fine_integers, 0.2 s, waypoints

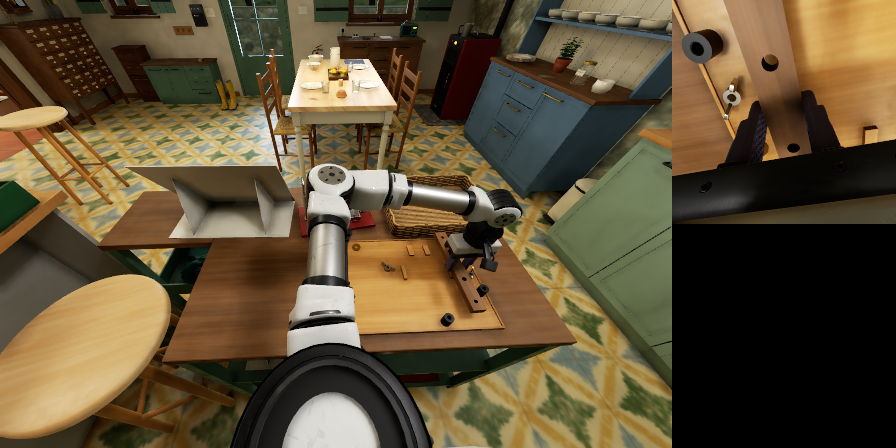R 585 -364 59, 0 0 -100, -3 100 0, 33. Base. Camera 250 -4 608, 68 -3 -73, -4 -100 0
58495,-36373,5949,486,-31403,-47,3326,0,0,0

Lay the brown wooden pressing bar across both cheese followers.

65892,-26990,16322,8439,-30280,23,2333,-74,-15,-2
